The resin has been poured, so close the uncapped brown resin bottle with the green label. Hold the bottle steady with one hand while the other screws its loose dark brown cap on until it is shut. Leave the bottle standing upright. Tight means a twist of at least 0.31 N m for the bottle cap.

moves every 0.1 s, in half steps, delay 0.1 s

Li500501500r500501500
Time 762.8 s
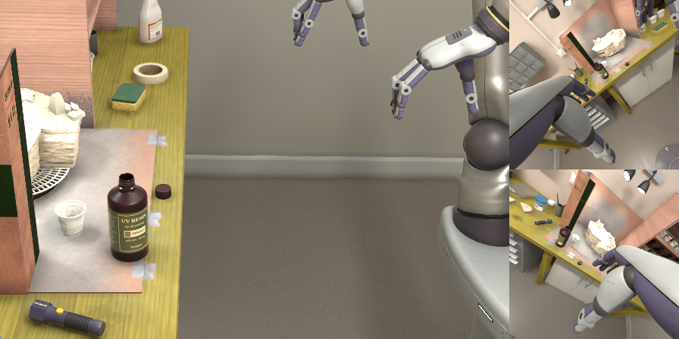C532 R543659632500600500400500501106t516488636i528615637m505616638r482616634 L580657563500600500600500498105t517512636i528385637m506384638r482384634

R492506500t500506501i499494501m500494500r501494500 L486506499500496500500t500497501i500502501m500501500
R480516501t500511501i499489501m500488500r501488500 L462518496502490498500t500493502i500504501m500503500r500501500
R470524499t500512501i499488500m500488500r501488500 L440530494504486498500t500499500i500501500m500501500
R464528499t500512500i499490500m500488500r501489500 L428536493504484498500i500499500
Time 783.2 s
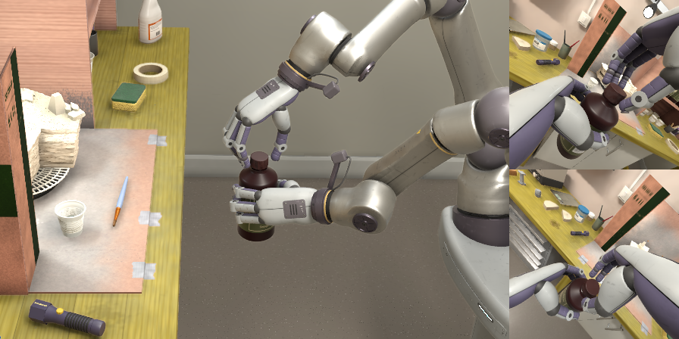C532 R510701590500600500411500454044t517521637i525581638m506582638r485583634 L509721591460534585590499543062t517488637i526410638m506409638r484407634

R500502500500430498500 Li500516498r499506500
R500500500500428500500 Li500516498r499506500
R502498500498424500500 Li500517498r499506499
R500500500498418498500 Li500517498r499506499
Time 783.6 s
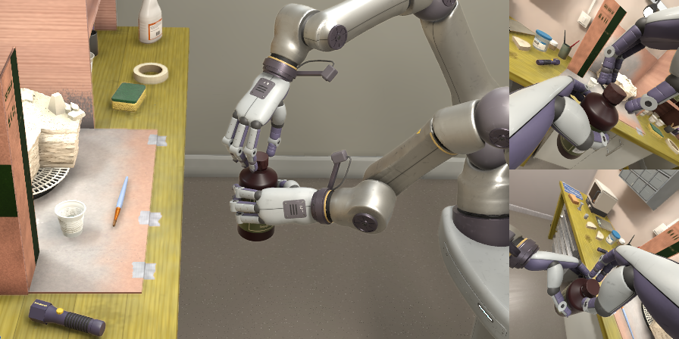C532 R510701590500600500441500419044t517521637i525582638m506582638r485583634 L509721591460534585590499543062t517488637i526410638m506409638r484407634

R500500500500406498500 Li500516498r499506499
R500500500500406498500 Li500516498r499506500
R500500502500416498500 Li500516498r499506500
R500504504500442498500 Li500516498r499506500
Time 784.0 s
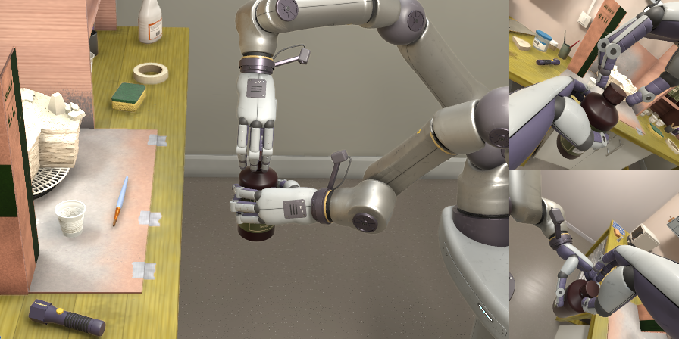C532 R510701590499600500510500401044t517521637i525582638m505582638r485583634 L509721591460534585590499543062t517488637i526410638m506409638r484407634

R502504504500474498500 Li500516498r499506500
Li500516498r499506500
Li500516498r499506500
Rm500499500r500498500 Li500516498r499506499
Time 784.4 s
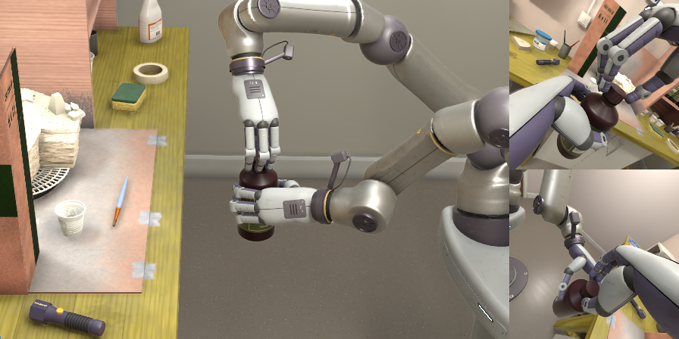C532 R510701590500600499522499402044t517521637i525582638m506582638r485583634 L509721591460534585590499543062t517488637i526410638m506409638r484407634

R500500500502504500500t500506500i499494500m500493500r501493500 Li500516498r499506499
R498500500502508500500t500512500i499489500m500488500r501488500 Li500516498r499506499
R500500498500528500500t500512500i499488500m500487500r501487499 Li500516498r499506500
R500502498500558500500t500511500i499490500m500494500r501494499 Li500516498r499506500
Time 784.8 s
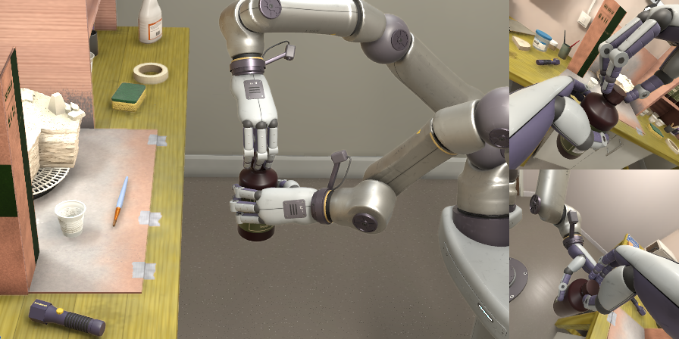C532 R510701590500600500512500401028t517528637i524573638m506572639r486571634 L509721591460534585590499543062t517488637i526410638m505409638r484407633

R502500500500578500500t501509497i500496498m500497498r500496500 Li500516499r499506500
R500502500500588502500t502525492i499489496m500493496 Li500516499r499506500
R500502500500592502500t504537484i498481492m500488494 Li500517498r499506500
R500500500500584502500t504538484i498479492m500486494 Lt502462492i500517498r499506500
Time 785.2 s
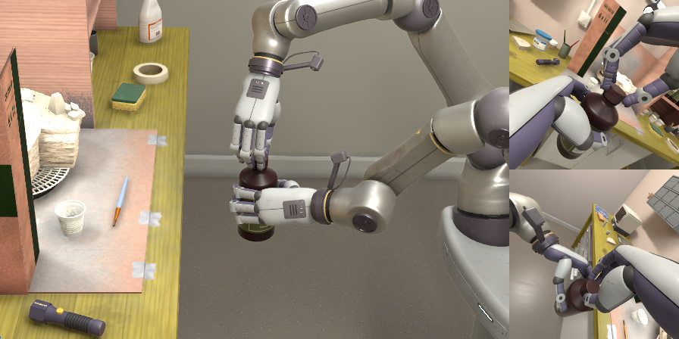C532 R510701590501600500452501412025t517531636i524572638m506573638r487567634 L509721591460534585590499543062t517488637i526410638m505409638r484407634

R498500500500576502500t504537484i498477492m500484494r500498500 Li500517498r499506500
R498500500502570502500 Li500517498r499506499
R498500498502568502500 Li500517498r499506499
R500500498500570502500 Li500517498r499506500
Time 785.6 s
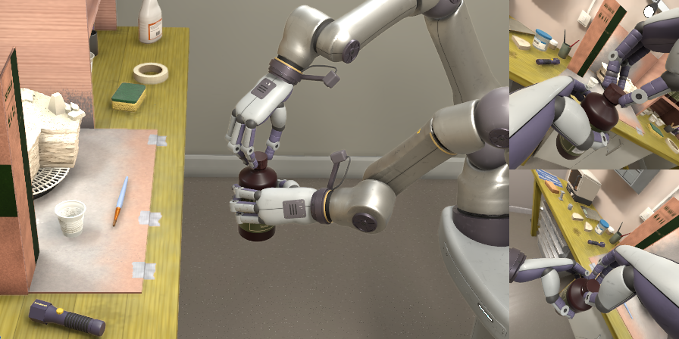C532 R510701590501600500414501449024t517532636i524572638m506573638r487566634 L509721591460534585590499543062t517488637i526410638m505409638r484407633

R498500500500576502500 Li500517498r499506500
R498500500500586502500 Li500517498r499506500
R498500500500592502500 Li500517498r499506500
R498500500500594502500 Li500517498r499506500
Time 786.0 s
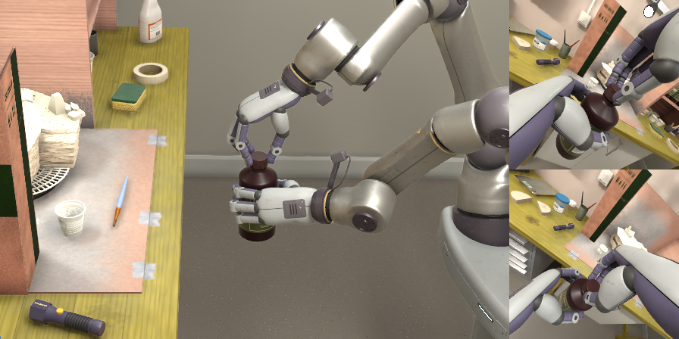C532 R510701590500600500400500500024t517532636i524572638m505573639r487566634 L509721591460535585590499543062t517488637i526410638m505409638r484407634

R498500500500582500500 Li500517498r499506500
R500500500500562500500 Li500517498r499506500
R500498502500544500500 Li500517498r499506500
R500498500500538500500t502530488i498481493m500485494 Li500517498r499506500
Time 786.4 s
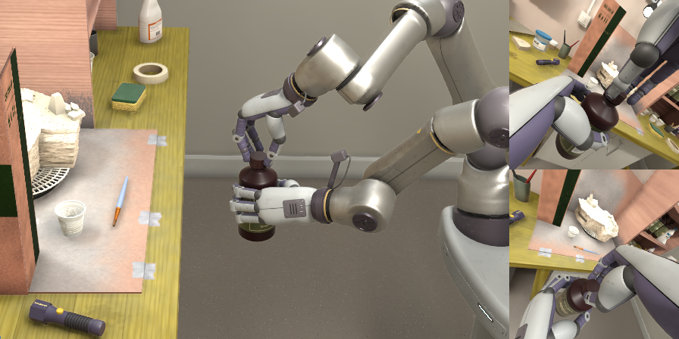C532 R510701590499600500416500555024t517532636i524572638m505573639r487566634 L509720591460535585590500543062t517488637i526410638m505409638r484407634

R500500500500538498500t501525491i499483494m500487495 Li500517498r499506499
R500500500500538498500 Li500516498r499506499
R500498500500536500500t502526491i499484495 Li500516498r499506500
R502498500500536500500t504529490i499483495m500486495 Li500516498r499506500
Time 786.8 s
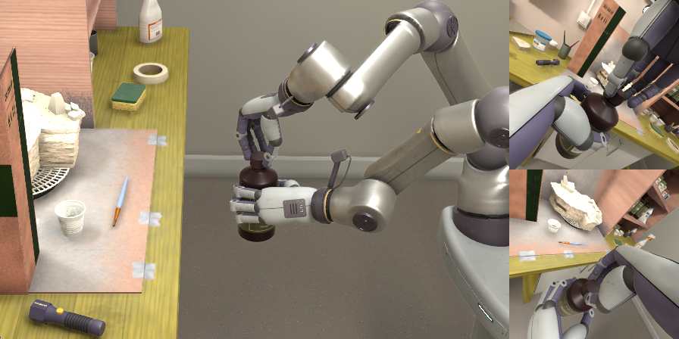C532 R509702590500600500435500576025t514531636i524571638m505573639r487566634 L509720591460535585591500542061t516488637i526410638m505409638r484407633

R502498500500536500500t506533488i499482494m500485494 Li501516498r499506500
R502500500500538498500t509536485i498480493m500483493 Lt504462492i501516498r499506500
R502498500500532498500t511538484i498480492 Li501516499r499506500
R502498500500524498500t513538484m500482492 Li501515499r499506500
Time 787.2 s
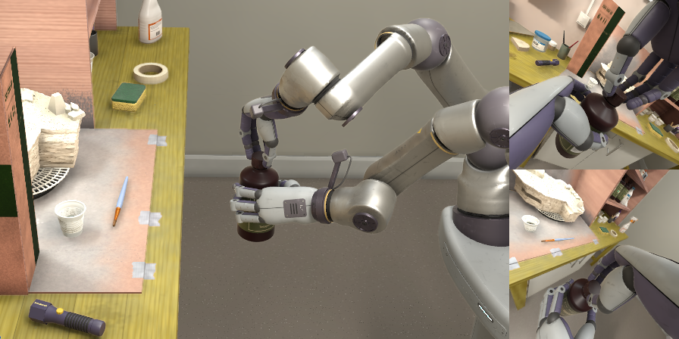C532 R509702590499600500454500589024t509531636i524569638m506574639r487566634 L510720591461535585591500542061t515488637i526410638m506409638r484406634

R502498502500516498500 Lt506462492i501515498r499506500
R500498502500514498500 Li501515498r499506500
R502498500500514500500t517538484 Li501515498r499506500
R502498500500514500500 Li501515498r499506500
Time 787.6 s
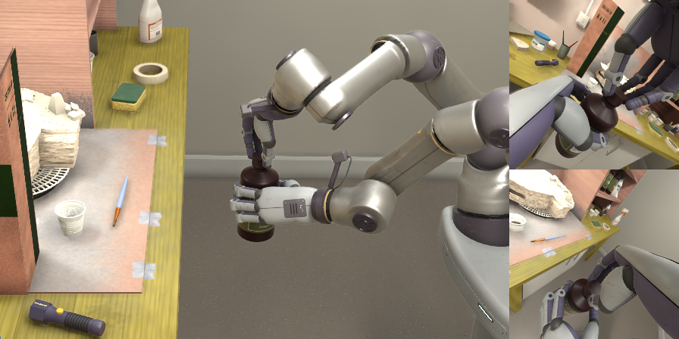C532 R509702590499600500465499594023t507531636i524568637m505574639r487566634 L510720591461535585591500542061t515488637i526411638m506409638r484406634

R500500500500496500500t519537484i499482493 L500498500500500500500i501515498r499506500
Lt507462492i501515499r499506500
Rt520538484 Li501515499r499506500
Li500515498r499506499
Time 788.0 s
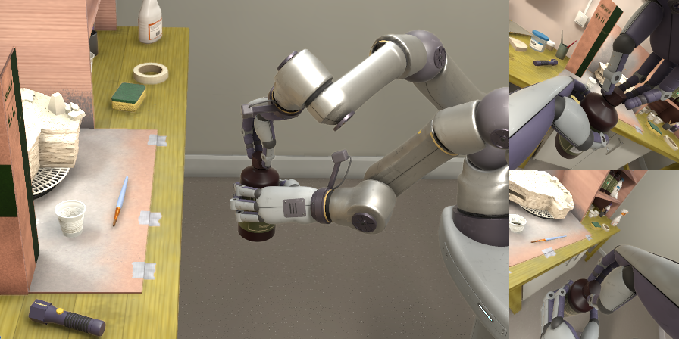C532 R509702590499600501463499593023t509531636i524569637m506573639r487566634 L510720591462535586591501541061t516488637i526410638m505409638r484407634

Li500516498m499516496r499506499
R500500502498498498500t513524493i499489496m500489496 Li500516498m499516496r499506500
R502498502498486498500t502504499i500498499m500498499 L500498500500496500500i500515498r499506500
R502494502498480498500t500499500i500501500m500501500r500501500 Li501515498r499506500
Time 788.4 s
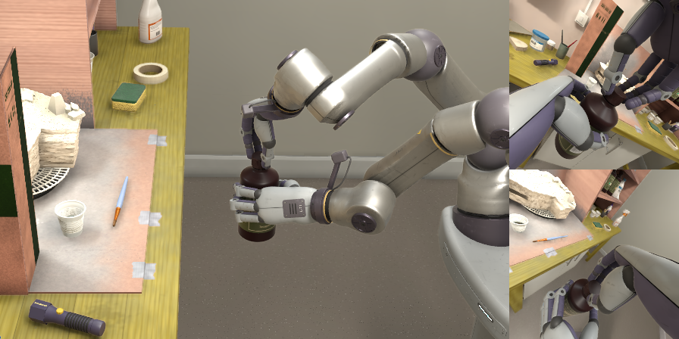C532 R509702590500600500458500591025t509530636i524569637m505574639r487566634 L510720591461535585591501541061t516488637i526411638m506409638r484407634

R504484502500488498500t500499500i500501500m500502500r500502500 Li501515498m499515496r498506500
R504474504500494498500t500499500i500502500m500502500r500503500 L500500498i501515499m499515496r498506500
R508466504500492500500i500501500m500503500r500503500 Li501515498m499515496r498506500
R514466505500484500500t502494500i501507500m500506500r499510500 L494500498i501515498m499515496r498506500
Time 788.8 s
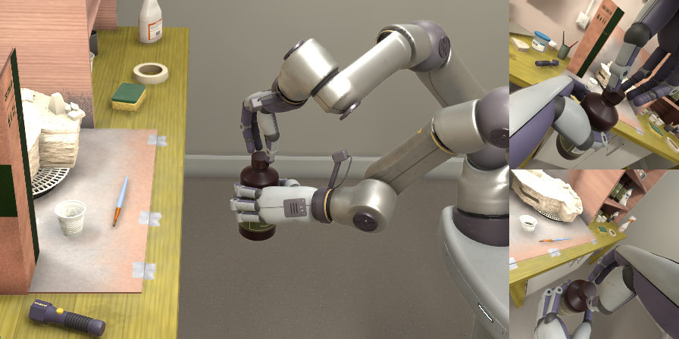C532 R510698590501600500451501587030t509528636i524572637m505576639r487568634 L510720591460535585591501542061t518488637i526410638m505409638r484408634

R518470507500478500500t505489500i501513500m500510499r498517500 L482498497i501516498m499515496r498506499
R520476511500474500500t505486500i502517500m500514499 L466496495t502462492i501515499r498506499
R524480511500472500500t504490500m500510499r499513500 L452496492i501515499r499506499
R526482511500472500500m500505500r499508500 L435496489i501515499r499505500
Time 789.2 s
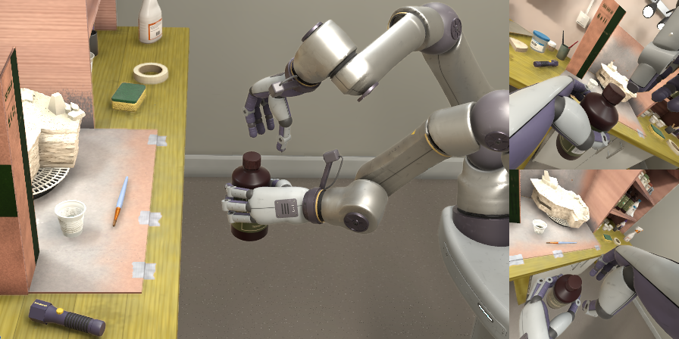C532 R514692592501600500437500578056t514516636i526587638m505589638r485585634 L504720590461535585591500542061t518488637i526410638m505410638r485408633

R529486513498476500500t502498500 L421496485i501516499r499506500
R531490515498480500500 L407496484i501516498r499506500
R533492515500486500500 L397496484500498500500t502462492i501516498r499506500
R531496513500490498500 L395498482i501516498r499506500
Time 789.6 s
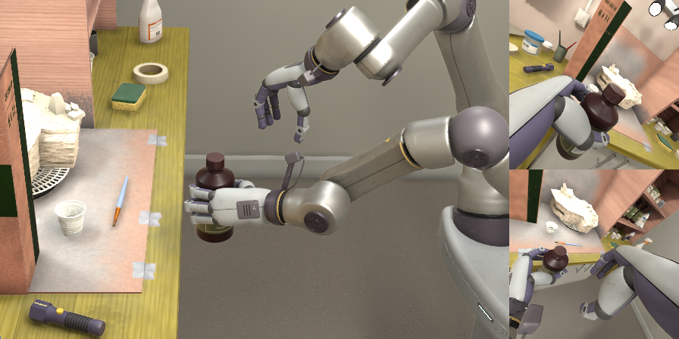C532 R521689595500600500424500565062t516512636i526591638m506591638r485591634 L483720587461535585591500542061t518488637i526411638m505410638r484408634

R524496511500494498500 L397500482502496500500i501515499r499506500
R516498507 L403504484i501515499r499506499
R508500504500500500500 L413506483500496502500i501515499r499506499
L423508485500496502500t502462492i501516498r499506499
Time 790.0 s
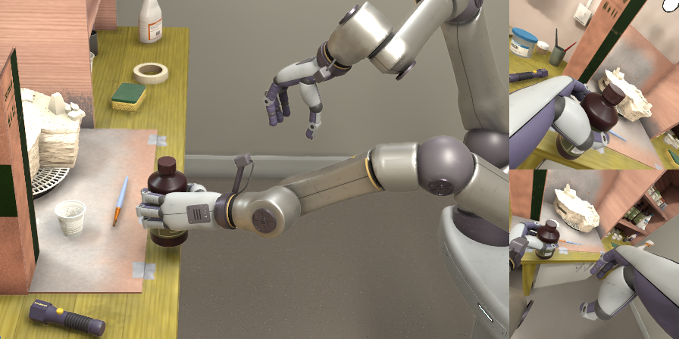C532 R525688597501600500422501563062t516512636i526591638m505591638r485591634 L463721583460535585591500542061t518488637i526410638m506409638r484408633

L433510487i501516498r499506500
L448514490i501516498r499506500
L460518494i501515499r499506500
L470520495502498502500i501515499r499506500
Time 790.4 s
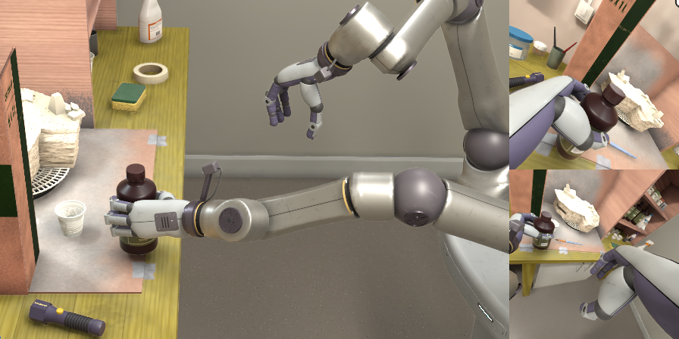C532 R525688597501600500422501563062t516512636i526591638m505591638r485591634 L451725581460535585590500543061t517488637i526411638m506409638r484407634

L482518497i501515499r499506500
L492512498t502462492i501516498r499506500
Li501516498r498506500
Li501516498r498506499
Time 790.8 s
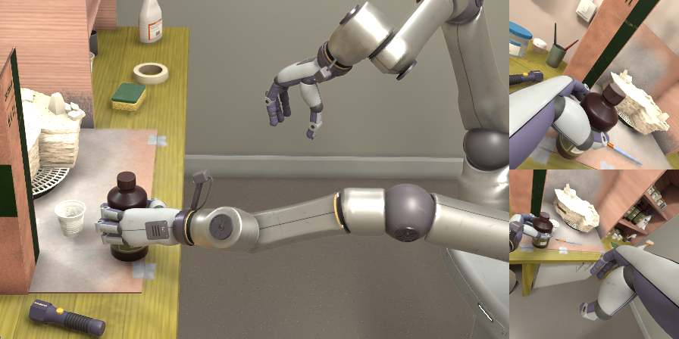C532 R525688597501600500422501563062t516512636i526591638m506591638r485591634 L449728581459534585590500543061t517488637i526411638m506409638r484407634

Li501515499r498506499
Li501515499r498506500
L500502500t501476497i501509499m500509498r499504500
L500500500t500496500i500502500m500502500r500501500
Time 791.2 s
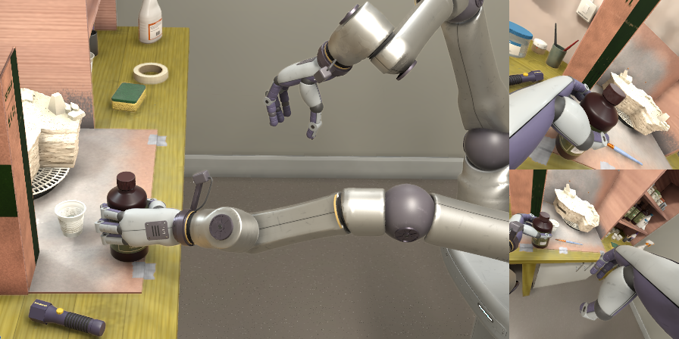C532 R525688597501600500422501563062t516512636i526591638m506591638r485591634 L449728581459534585590500544061t517488637i526410638m506409638r484407634

Lt500501500i500499500m500499500r500499500
Lt500501500i500499500m500499500r500498500
L500500498t500501500i500498500m500498500r500498500
Lt500501500i500498500m500497500r500497500
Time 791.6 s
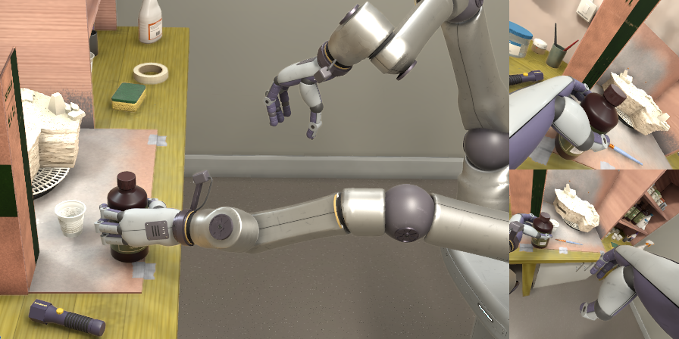C532 R525688597501600500422501563062t516512636i526591638m505591638r485591634 L449728581459534585590500544066t517491637i526409638m505408638r484406634

L502500496t500507500i501493500m500493500r499493500
L502500496t500512500i501488500m500488500r499488500
L504500492t500515500i501485500m500485500r499485500
L507498484t500514499i501488500m500484500r499486500
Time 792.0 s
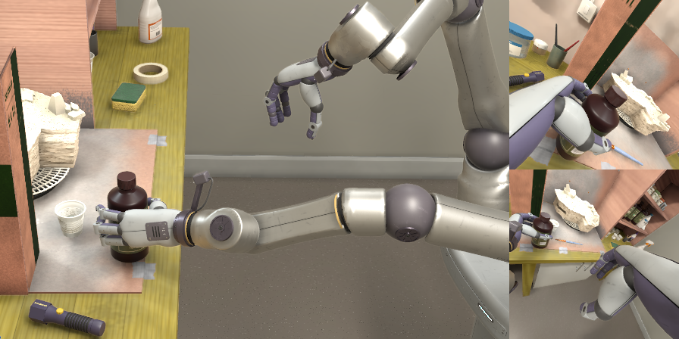C532 R525688597501600500422501563062t516512636i526591638m505591638r485591634 L449728580459534585590500544086t517500637i527399638m505398638r483396634

L513496471
L520494459i500495500m500495500
L524492449i500496500r500499500
L526490443
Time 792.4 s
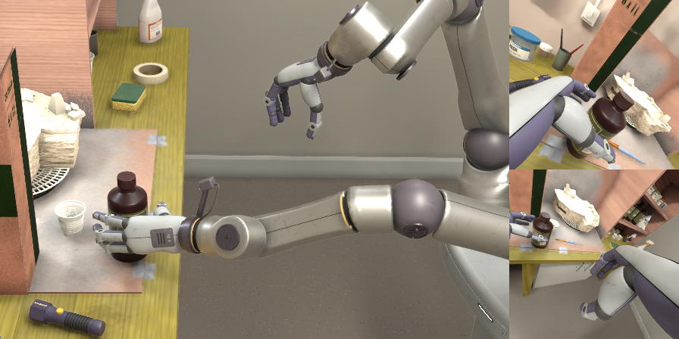C532 R525688597501600500422501563062t516512636i526591638m505591638r485591634 L453726571459533585590500544105t517512636i528387638m505385638r482384634

L526492445
L524492451r500501500
L518494461
L513496471
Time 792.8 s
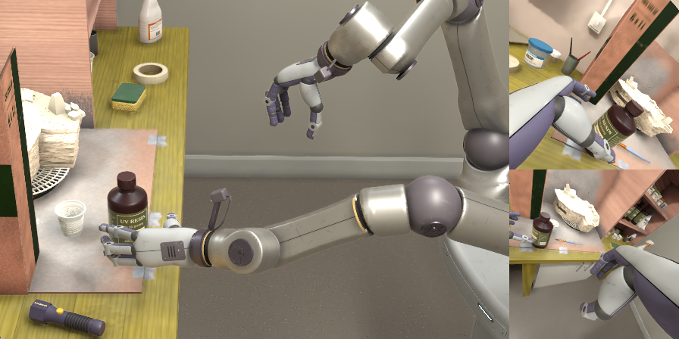C532 R525688597501600500422501563062t516512636i526591638m506591638r485591634 L458724560459533585590500544105t517512636i528386638m505385638r482385634

L507498484
L504500492
hold
hold
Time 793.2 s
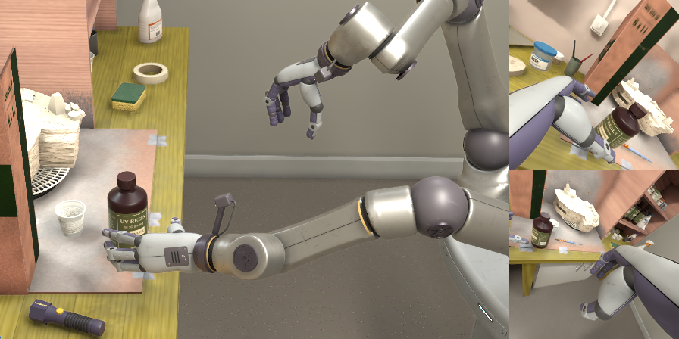C532 R525688597501600500422501563062t516512636i526591638m506591638r485591634 L459724558459534585590500544105t517512636i528386638m506385638r482385634

L500500500
hold
hold
hold
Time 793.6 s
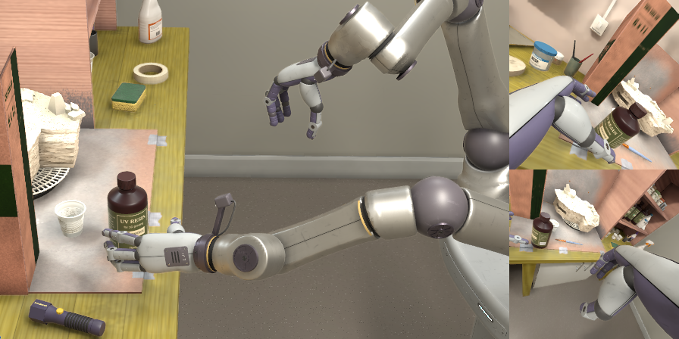C532 R525688597501600500422501563062t516512636i526591638m505591638r485591634 L459724558459534585590500544105t517512636i528386638m505385638r482385634

hold
hold
hold
hold
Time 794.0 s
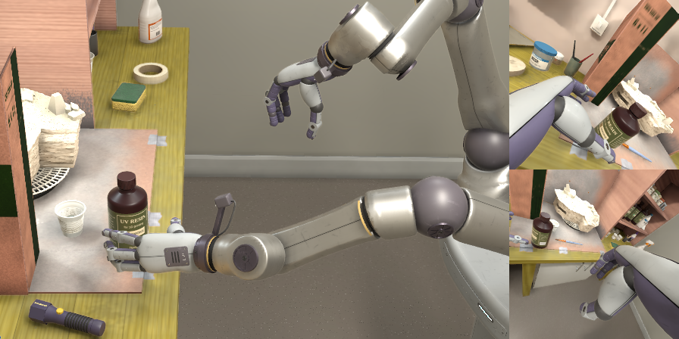C532 R525688597501600500422501563062t516512636i526591638m505591638r485591634 L459724558459534585590500544105t517512636i528386638m506385638r482385634

done
